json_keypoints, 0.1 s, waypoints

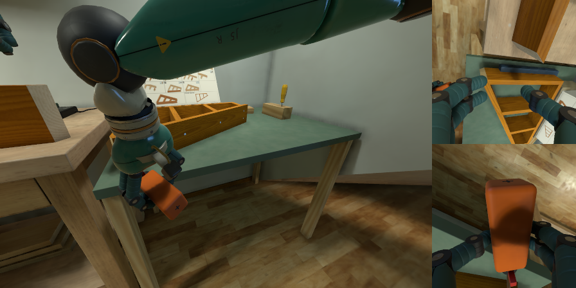R 428 113 30, 27 4 -96, -75 64 -18, 35, tips 0 -21 142, 12 30 148, -12 30 148. L 480 352 292, 35 1 -94, 81 49 31, 44, tips 0 31 145, 12 -30 147, -12 -30 147. Base. Head 0 25. Camera 197 -1 235, 91 0 -42, 0 -100 0
{"right": {"points": [395.8, 107.7, 145.6, 448.8, 95.2, 35.2, 407.9, 130.1, 25.1], "thumb": [0.0, -21.5, 142.1], "index": [11.5, 30.3, 147.9], "middle": [-11.5, 30.5, 148.0]}, "left": {"points": [438.1, 350.4, 404.0, 505.8, 367.4, 301.3, 453.9, 336.1, 281.7], "thumb": [0.0, 30.8, 145.3], "index": [11.5, -29.9, 146.6], "middle": [-11.5, -30.0, 146.7]}, "base": [0.0, 0.0, 0.000], "head": [0.000, 0.435]}

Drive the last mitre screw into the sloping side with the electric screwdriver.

{"right": {"points": [401.0, 114.3, 149.2, 449.8, 108.8, 37.9, 420.2, 134.5, 30.8], "thumb": [0.0, 7.6, 129.0], "index": [11.5, -2.7, 134.9], "middle": [-11.5, -2.5, 135.0]}, "left": {"points": [439.8, 353.2, 403.1, 507.0, 368.7, 299.9, 455.1, 337.7, 280.9], "thumb": [0.0, 30.9, 145.3], "index": [11.5, -30.0, 146.5], "middle": [-11.5, -29.6, 146.6]}, "base": [-0.3, 0.4, 0.000], "head": [-0.001, 0.429]}
